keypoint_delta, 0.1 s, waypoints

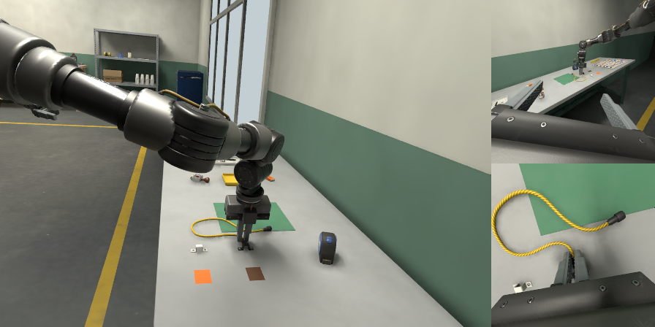R 32 452 814, -4 98 20, 98 0 19, 8. L -595 213 1169, 90 7 -42, -42 35 -84, 110. Camera 468, 3 29 96, 100 -9 0

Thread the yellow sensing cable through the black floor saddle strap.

R503502499507499501493499498 L500500500
